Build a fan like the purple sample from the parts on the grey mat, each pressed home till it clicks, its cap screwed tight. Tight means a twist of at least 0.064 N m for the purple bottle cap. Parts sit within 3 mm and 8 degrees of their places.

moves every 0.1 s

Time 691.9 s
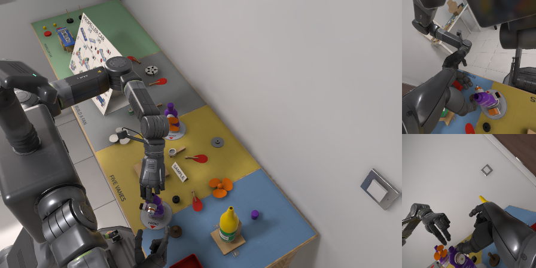C550 R464745362502496600591459497049t515502624i515590625m506544574r490540566l479539559e466703273 L458745397500600500510500600037t516479624i524427625m506427625r490459566l479461559e428700489

R534492533480491479500t500511485i500489484
R536500541478490483500t500510485i501490487
R538504547476489486500t501510490i502490492
R537506550475489489500t501504495i501497497
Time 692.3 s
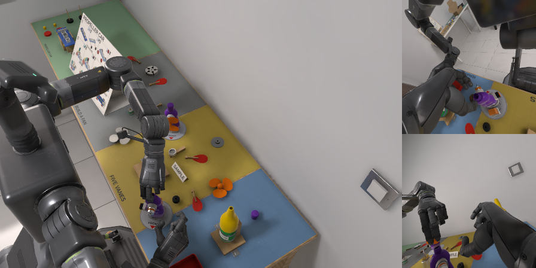C550 R476745373492520598579441519030t516515609i516577609m506544574r490540566l479539559e465695272 L458745397500600500510500600037t516479624i524427625m506427625r490459566l479461559e428700489

R535506552474488492500t500502498i500497499
R533505552473488495500t500502500
R529504550472488497500t500503499i501496499m500500499r500500499l500500499
R526502547471489498500t500501500i500498500m499500500r499500500l500499500
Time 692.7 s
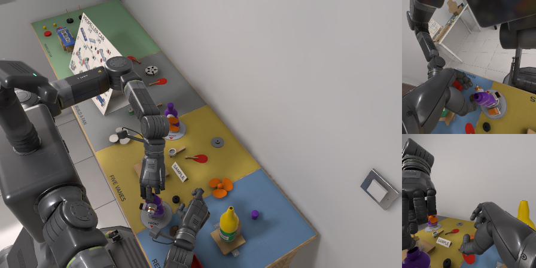C550 R489749392480552583567445550024t516520607i517573607m506544574r490540566l479539559e471699276 L458745397500600500510500600037t516479624i524427625m506427625r490459566l479461559e428700489

R522502543470490499500t500501500
R519502539470492500500t501505499i501495499m500500498r500500498l500500499
R517505533469495501500t500501500i500500501m501500500r501500500l500501500
R517509528469500500500l500500501
